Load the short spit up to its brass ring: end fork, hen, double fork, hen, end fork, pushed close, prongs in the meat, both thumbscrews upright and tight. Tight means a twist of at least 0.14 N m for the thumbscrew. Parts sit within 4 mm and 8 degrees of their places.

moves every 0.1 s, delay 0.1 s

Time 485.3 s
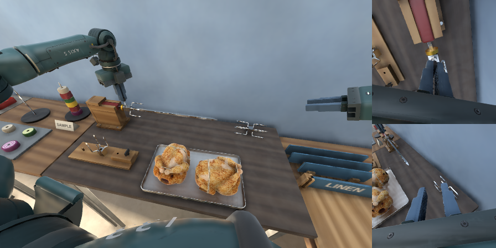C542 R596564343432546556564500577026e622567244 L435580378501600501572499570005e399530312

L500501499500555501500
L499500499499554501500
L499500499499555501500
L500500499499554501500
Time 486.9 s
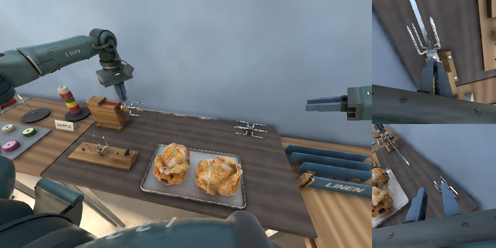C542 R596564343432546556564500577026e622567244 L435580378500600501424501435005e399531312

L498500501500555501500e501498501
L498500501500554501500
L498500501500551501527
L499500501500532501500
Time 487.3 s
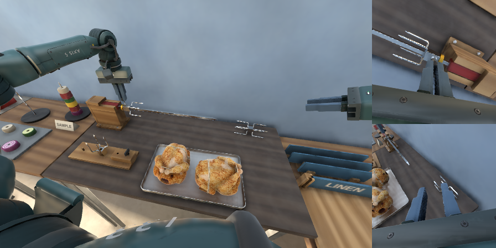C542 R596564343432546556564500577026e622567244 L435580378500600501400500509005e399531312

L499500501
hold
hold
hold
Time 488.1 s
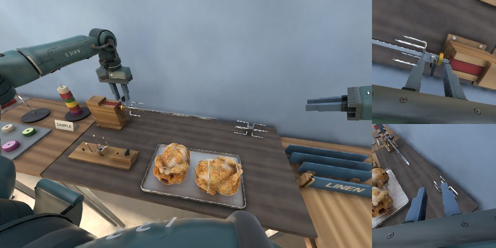C542 R596564343432546556564500577026e622567244 L434580378500600501400500506032e399531312

L500500500500446500500e500497499
L500500500500445499500
L500500500500446499500
L500500500500446500500
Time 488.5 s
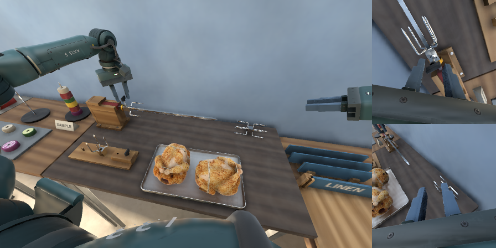C542 R596564343432546556564500577026e622567244 L434580378500600501426501433032e399530312

L500500500500446500500
L500500500501446500500e500498500
L500500500501446499500
L500500500500446499500
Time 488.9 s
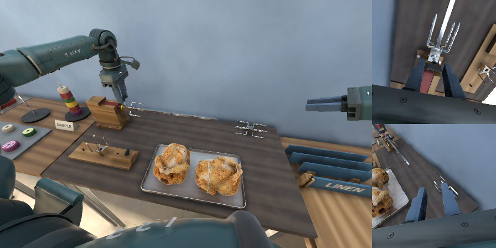C542 R596564343432546556564500577026e622567244 L434580378499600501496501400032e399530312

L500500500500445499500
L500500500500445500500e500496499
L500500499500446500500
L501500500500446500500
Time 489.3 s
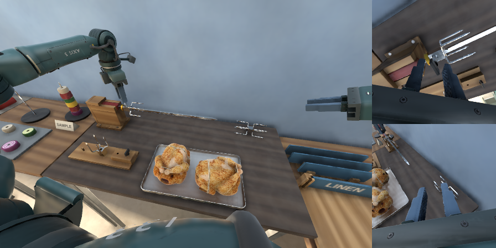C542 R596564343432546556564500577026e622567244 L434580378500600501569500428032e399530312

L500500500501446500500
L500500501501446500500
L500500500500445499500
L500500500500446499500
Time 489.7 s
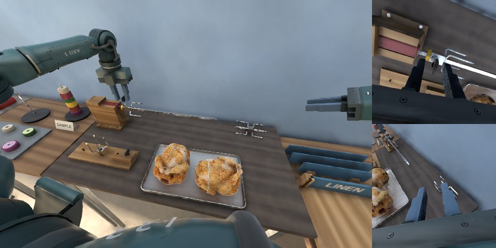C542 R596564343432546556564500577026e622567244 L435580378500600501600500499032e399530312

L500500500500446500500e500496499
L500500500500445500500
L500500500501446500500
L499500500500446500500
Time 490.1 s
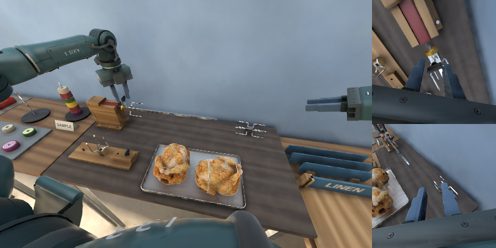C542 R596565343432546556564500577026e622567244 L435580378500600501570499571032e399529312

L500500500500446499500
L501500500500446499500
L500500500500446500500e501496500
L499500500500446500500
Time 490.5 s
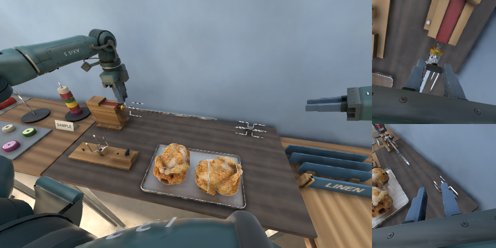C542 R596565343432546556564500577026e622567244 L435580378500600501498499600032e399529312

L500500500500450500500
L500500500500468500500
hold
hold
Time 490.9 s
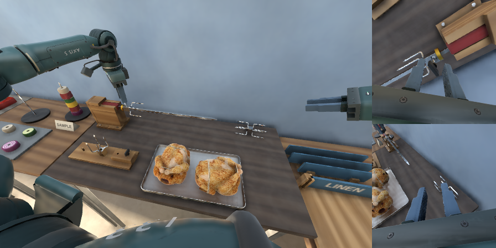C542 R596565343432546556564500577026e622567244 L435580378500600501443499582032e399528312

L500500500500500500468
hold
hold
hold
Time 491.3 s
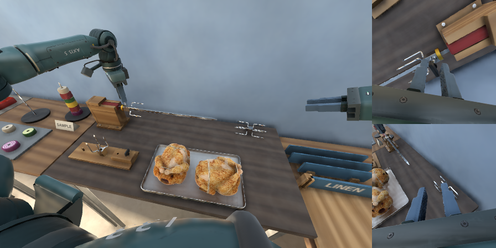C542 R596565343432546556564500577026e622567244 L434580378500600501443499582018e399528312

hold
hold
hold
hold
L500500500500522500500
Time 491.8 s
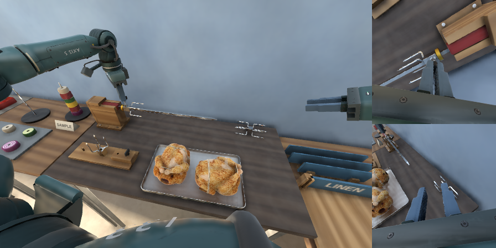C542 R596565343432546556564500577026e622567244 L434580378500600501443499582005e399528312

L500500500500544500500
L500500500500554500500
L500500500500554500500
L500500500500555501500e500497499
